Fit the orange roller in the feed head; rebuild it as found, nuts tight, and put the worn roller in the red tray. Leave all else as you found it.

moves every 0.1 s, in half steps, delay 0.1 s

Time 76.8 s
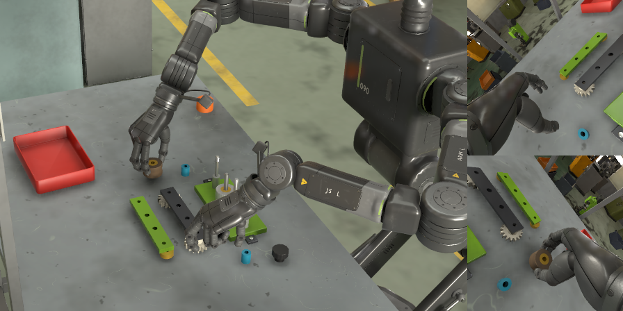C535 R466768621500600500436500423038t516520624i525573626m506573625r490543556l478541551e503703715 L505757542497600507599502517071t515496625i523410625m506410625r490460566l478461559e603709510

R504514500
hold
hold
hold
Rt502527492i498485496m500487496
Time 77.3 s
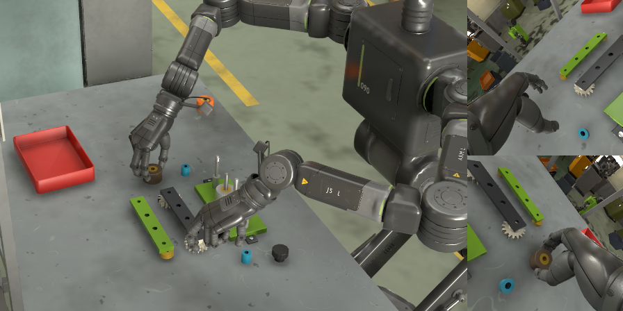C535 R466771621500600499436499423038t516520624i525573626m506573625r490543556l478541551e502705714 L505757542497600507599502517071t515496625i523410625m506410625r490460566l478461559e603709510

R502500504t501509498i499495499m500495499
Rt500499500i500501500m500501500
Rt500499500
Rt500499500i500502500m500502500
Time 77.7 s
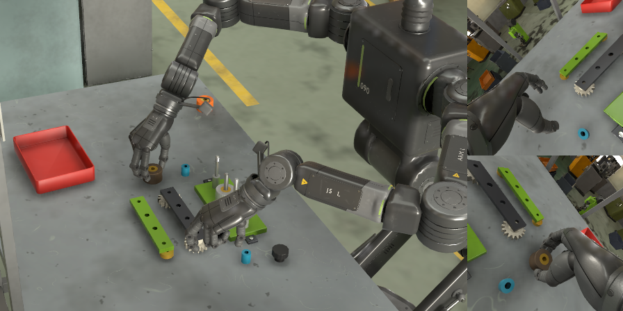C535 R466771621500600500436500423041t516518624i525574626m506574625r490543556l478541551e502705714 L505757542497600507599502517071t515496625i523410625m506410625r490460566l478461559e603709510

R502494502t500499500i500502500m500502500
R502470502t500495500i500505500m500506500r500499501l500499501
R503444506t500490500i499510500m500510500r500500503l501498503
R510432527500504500500t500487500i499514500m500514500r500499505l501498505
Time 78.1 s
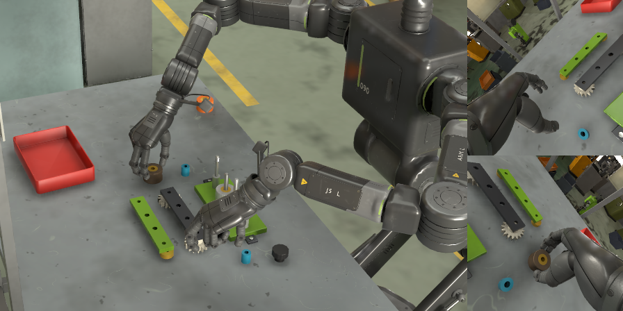C535 R466768621500600500436500423049t515515624i525578626m506579625r490543557l478541551e503704714 L505757542497600507599502517071t515496625i523410625m506410625r490460566l478461559e603709510

R521438554500510500500t500487500i499513500m500514500r500497505
R529460584500516500500m500508500r500498505
R535484599500518500500r500499505l500500502
R535496607500520500500
